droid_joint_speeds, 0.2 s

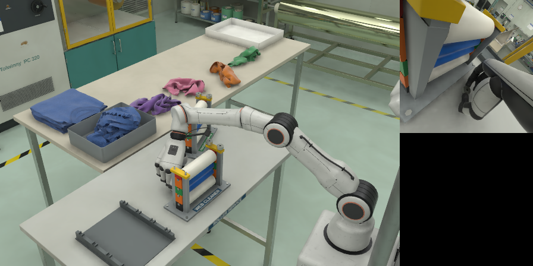R joints -1 51 53 4 104 -141, 716 145 0, 0 1 -100, -23 97 1, 9, tips 24 44 154, 25 86 156, 9 62 98, -14 57 87, -30 57 79. Torso joints 387. Base. Camera -46 1205 1103, 44 -71 -54, -85 -53 0

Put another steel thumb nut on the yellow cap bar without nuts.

[0.00, -0.06, -0.16, -0.12, 0.24, 0.02, 1.00, 0.000, 0.000, 0.000, 0.000, 0.000, 0.000, 0.000, 0.000, -0.017, 0.000, 0.005, -0.013, -0.003, 0.005, -0.013, 0.000, 0.000, 0.000, 0.00]
